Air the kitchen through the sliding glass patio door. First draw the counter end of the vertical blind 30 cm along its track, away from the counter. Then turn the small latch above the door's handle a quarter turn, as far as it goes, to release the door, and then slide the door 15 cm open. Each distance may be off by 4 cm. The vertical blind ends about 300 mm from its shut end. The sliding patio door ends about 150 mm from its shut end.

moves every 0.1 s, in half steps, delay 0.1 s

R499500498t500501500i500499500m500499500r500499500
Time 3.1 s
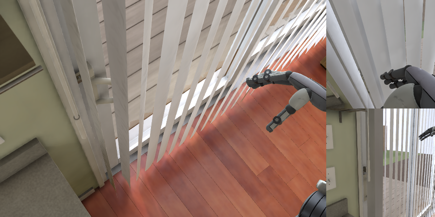C567 R556650318420554474479514597081t513490603i518589604m503590605r489590602e640680329

R492502499506498498500
R483506497514494495500i500498501
R467514494525490490500t500502501m500497500r500498500
R450522492538484485500t500503501i500498501m500499500r500499500
R431530490552478480500t500505501i500496501m500495500r500495500
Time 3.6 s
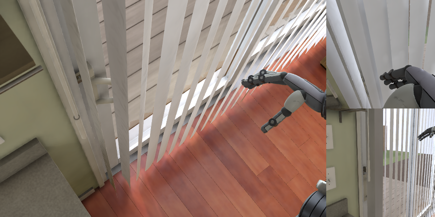C567 R553651318423559477476506597081t513491604i518587605m503588605r490588602e639680329

R417536488564472476500t500508502i500497501m500499500r500494500
R409540486570470475500t500516502i500492502m500497501
R406544486574470472500t500504500i500497500m500495500r500495500
R405546484575468471500i500494499m500495500r500495500
R405546484575468471500t500497498i500501498m500496499r500495500
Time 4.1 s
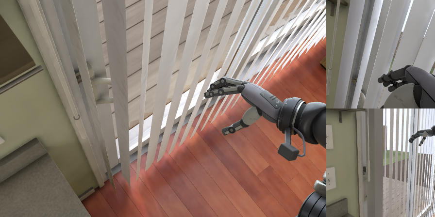C567 R537660316438578495456470584065t513503606i518579607m503582606r490581602e631675330

R407546483575468471500t500500499i500498499m500495500r500495500
R407548483576468473500t500503500i500496500m500494500r500495500
R408548485576468473500t500505500r500495500
R407550483576468473500t500505500i500494500m500494500r500495500e430484498
R407550483575468471500m500495500r500495500e427488498
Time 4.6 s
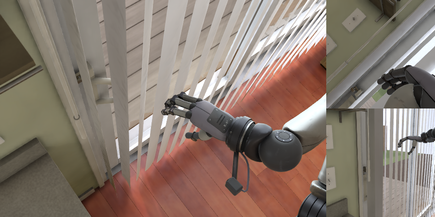C567 R519670315452584527431445547058t513504605i518575606m503575605r490573602e619670330

R407550483575468471500t500505500i500495500m500494500r500495500
R408550485575468471500i500495500m500495500r500495500
R410552483576468473500t500505500i500494500m500495500r500495500
R410552483576466473500t500504500i500495500m500495500r500495500
R410554483576466473500t500504500i500495500m500495500r500495500
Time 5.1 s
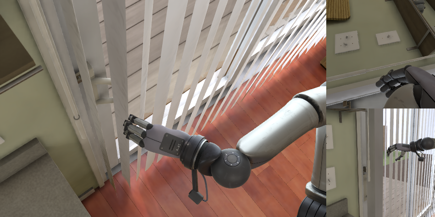C567 R500680313458569559414448500044t513511605i518567605m504567605r490565602e604667328

R411554485575468471500t500504500i500495500m500495500r500496500
R412554487575468471500t500504500i500495500m500496500e428500478
R417550488572470473500t500504500i500497500m500497500e431504478
R423546488566472475500t500505499i500497499e438500475
R437538491555476481500t500511498i500493499m500496499e453488465
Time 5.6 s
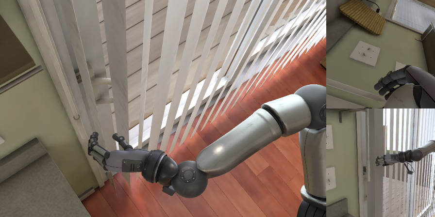C567 R484689311455544578411474463033t513516605i517560605m504561605r490561602e589666324

R453530492541482485500t499500500i501500500m500499500e467478460
R471518494527488490500t500499501i500502501e481478467
Rm500502500e490486480
Rm500501500
hold
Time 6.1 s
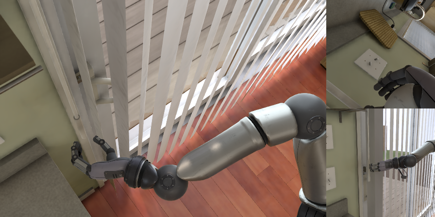C567 R474694310448526582415497447029t513519605i518560606m504560605r490561602e582663317

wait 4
R499498496
hold
hold
hold
R499500498
R496502508498500504500
R488506518496502505500
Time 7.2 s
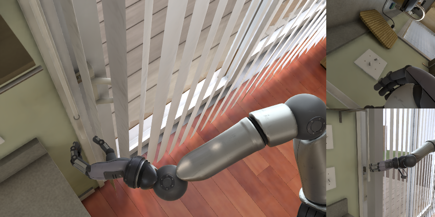C567 R474694310448526582415497447029t513519605i518560606m504560605r490561602e582662317

R482510533494504509500
R476512542492504513500t500501500i500499500m500499500r500499500
R476512542494504512500
R478510535494502509500t500505500i500494500m500496500r500496500
R484508529t500506500i500493500m500495500r500495500
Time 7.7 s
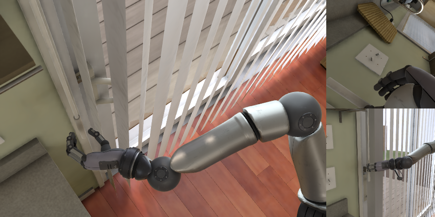C567 R470696316448526582414489449028t513519605i517559606m504559605r490560602e580667320

R487508524i500493499r500495500
R492504516t500505499i500493499m500495500r500495500
Rt500500499i500494499m500495500r500495500
Ri500496500m500495500r500495500
Ri500496500m500495500r500495500
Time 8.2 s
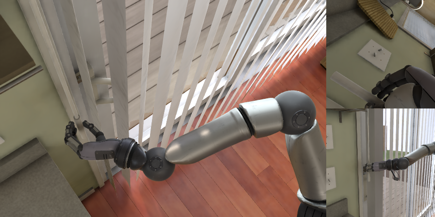C567 R468697321448526582414487450015t513523605i518549605m504552605r490553602e579669321

Ri500496500m500495500r500495500
R500500497i500496500m500495500r500495500
R507500503m500495500r500494500
R517500510i500499500m500499500r500499499
R535500524t501515497i499493497m500497498r500496498e535506524
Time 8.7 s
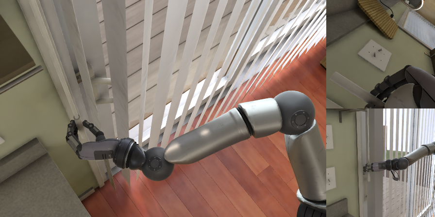C567 R468698321448526581415487450012t512521604i518545606m504546606r489547603e579669322

R555498539t503527490i499485492m500493495r501494497e554508535
R577498556t504534484i498479488m501488493r501493497
R593496569t505531485i500478489r501492497
R606496577t505531485i500477489m501487494
R615496578t505529486i498476488r501493497e622506531
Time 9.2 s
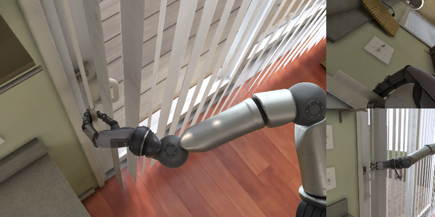C567 R477698330448526581415487450006t512528603i517546605m505546605r489547603e590670328

R620496572t504523488i498475487r501494498e629512523
R623496569e629512512
R621496571e627516503
R621496571
R620496569
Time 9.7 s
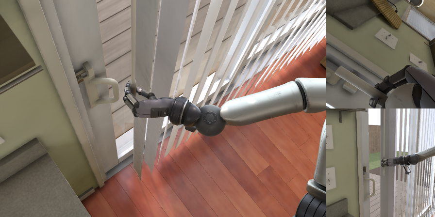C567 R499698348449526582414487450000t512533602i518544605m507541604r490542601e615672332

R620496569
R611496563
R601496556
R585496543t505523488e567516474
R568496530e552516480
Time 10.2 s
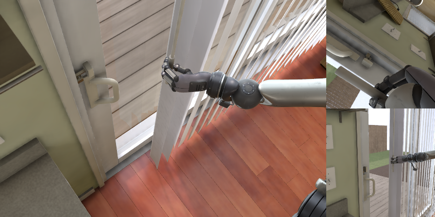C567 R521698364448526582414487450000t512533602i518544605m507541604r490542601e637678330

R548496515e536520489
Re524518495
hold
R511496487
hold
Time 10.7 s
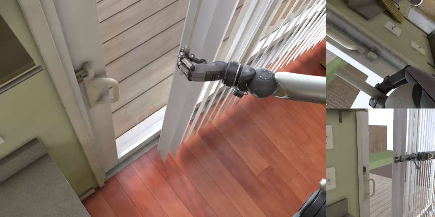C567 R528698370448526582414487450000t512533602i518544605m507541604r490542601e643681328

hold
R510496483501500502500t504517492i498482490m498494496
R509496479t502506498i499493498m499498499r500499500
R508494477500500503500t500499500i500501500m500501500r500501500
R507494475498500504500t500498500i500502500m501502500r500502500
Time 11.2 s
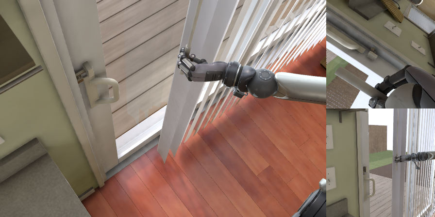C567 R529698370449526582414487451000t512532602i518546606m506542604r490543602e644682328

R505494472496502508500t500498499i500502499m501502499r500503500
R505494472494502512500t501498499i500502499m501502498r500503500
R512496465491504519500t501490501i500513499m500508498r500512499
R520496459487506524500t502489501m497514499r501511498
R523498449480510531500t502489501i500510500m497512500r501510498
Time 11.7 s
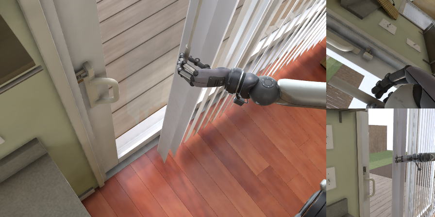C567 R530697365448526582414478453018t512522603i518554605m508552604r489554603e645687329

R518502443473512539500t500497501m497506501
R499504444468512548500t500502500i499500500r500501500
R478506449462512557500m498499500
R458506451456510566500m499499500
R444508452451508572500t500501500
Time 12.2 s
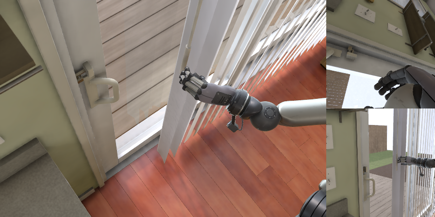C567 R532699356448528581421449466031t513517604i518560605m504561605r490561602e648699332

R435508453450508578500
R431510455450508578500
R428510461448508579500e353484541
R427512466447508577500
R426514472447508577500
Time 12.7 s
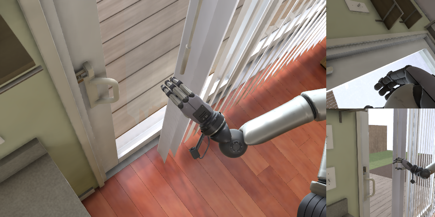C567 R518701347439526575461408500029t513518604i517560605m504560605r490561602e626691339

R425514477449510576500
R427514483447510574500
R427512491447510574500
R430510498447510574500
R431510503447510574500e388566474
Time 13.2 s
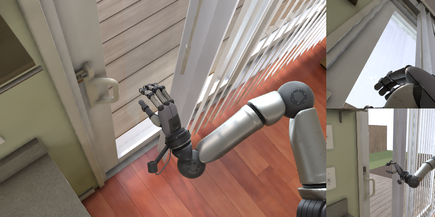C567 R502703344432518571513408537029t513518604i517560605m504560605r490561602e595697341

R433510509447510574500
R434510515447510574500
R436508521447512574500t500504500i500498500m500499500
R438508527449512573500t500499500i500501500m499500500
R442506529448510572500t500504500i500498500m500499500
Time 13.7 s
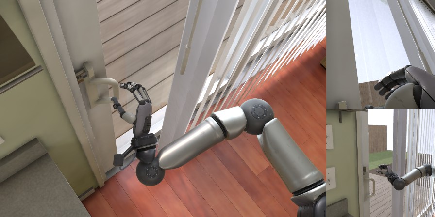C567 R488705347430508571557447562027t513520604i517559605m504560605r490561602e574709335

R444506532451510569500t499500500i501500500r500499500
R447504535459508559500t500500501
R449502539468506545500t500499500i500501500
R454502542479504529500i499500500
R459500542t500504500i499496500m500496500r500497500
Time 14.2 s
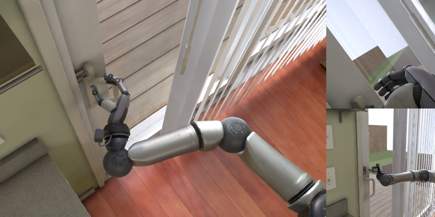C567 R477706355433501574574495567027t513520604i518559605m504559605r490560602e560715325

R463498538i500496500m500495500r500496500
R470498531t500504500i500496500m500495500r500496500
R481498518t500504500i500496500m500495500r500496500
R491498509t500504500i500496500m499500500r500496500
Rt500504500i500501500r500496500
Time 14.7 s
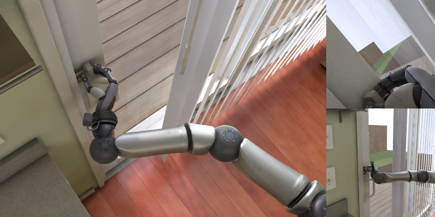C567 R470706362433500575575500567017t513525604i517555605m504554606r490555602e555714319

Rt500504500i500501500m500501500r500501500
Rt500504500
Rt500501500i500499500m501499500r499500500
Rt501512495i500491497m500495498r500498499
Rt503524488i500484494m500491496r500496499
R500498497495500506500t504532482i499480492m500488495r501494498e498510497
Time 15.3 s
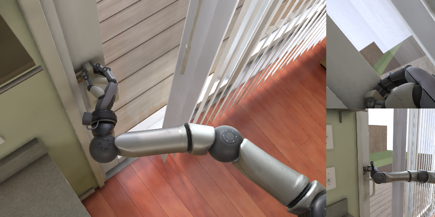C567 R470706362433500574574500567013t513529604i517555605m503555605r489555602e555714318

R503498498487500516500t504531483e499508498
R504498499474500533500
R506500501463500548500m501490496
R506504501454500562500i501484494
R507506503448500572500t508532482
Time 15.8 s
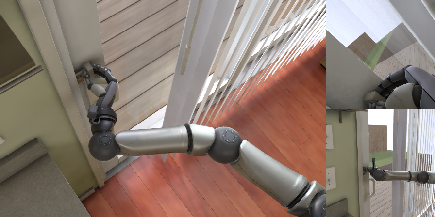C567 R471706362433498574572523565011t510529604i516551604m503554605r490556602e554715318

R507508503443500575500
R506510501441500576500t510533482i499488495r500492498e513522511
R506510501441500576500
R504510499442500578500e522522521
R504512499442500578500e528516529
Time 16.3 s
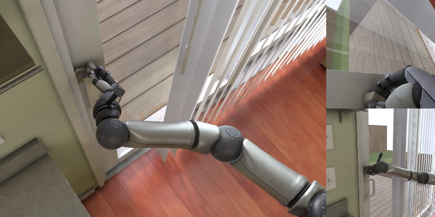C567 R472706363435494576549572548011t510529604i518550604m504554605r490557602e556717320

R502512499441500576500e537510535
R500512497443500575500e541502540
R499512496445500571500t510534481e542504539
R498510494451498562500e539506534
R497510495458498552500e533512526
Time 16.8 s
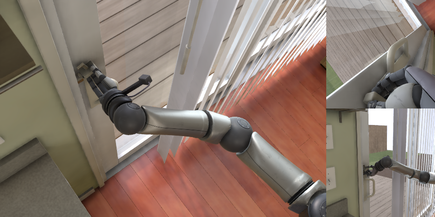C567 R473708364440490579503599514011t511528604i518550604m504554605r490556602e562719326

R497508495469498539500e526512519
R498506494480500527500e518504514
R498504494487500516500
hold
hold
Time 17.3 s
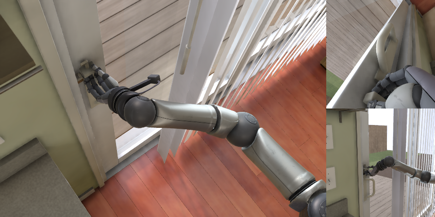C567 R473709364442491581476597494011t511528604i518550604m504553605r490556602e568720330

Rt511534481m500491496
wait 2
R498504494500500497500t506519493i499494498m500495498r500496499
R500504493504500492500t499500500i500499500m500499500r500499500
R501502492508500487500t500499500i500502500m500501500r500502500
R504500492514500482500t500498500i500503500m500503500r500503500
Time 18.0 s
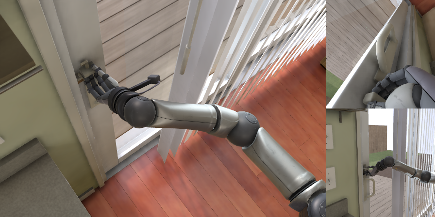C567 R473709364442492581478597494014t510526605i518550604m504553605r490556602e568720330

R507496493518500477500t500498499i500505500m500505500r500505500
R511496492519500474500t500502499i500501500m500501500r500501500
R518494484513500481500t501492499i500507500m500507500r500507500
R528496470509500489500t501494500i500505501m500504500r500503500
R545500453506500491500t502493500i500507501m500504500r500503500
